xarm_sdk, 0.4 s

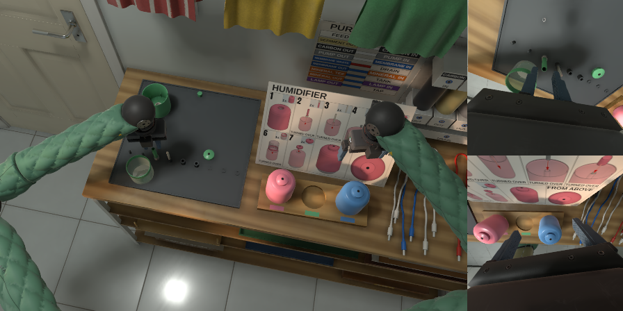R 599 -510 214, 0 0 -100, 0 -100 0, 104. L 724 88 110, -1 0 -100, -1 -100 0, 30. Base. Camera 147 -117 1330, 39 -3 -92, -8 -100 0
right.set_servo_cartesian([598.6, -510.1, 213.6, -180.0, 0.1, -0.3])
right.set_gripper_position(801)
left.set_servo_cartesian([723.7, 87.9, 109.6, 180.0, 0.4, -0.4])
left.set_gripper_position(228)
base.move(0.0, 0.0, 0.0)

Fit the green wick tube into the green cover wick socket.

right.set_servo_cartesian([598.7, -510.2, 213.5, -180.0, 0.1, -0.2])
left.set_servo_cartesian([723.2, 90.3, 103.3, 180.0, 0.4, -0.4])
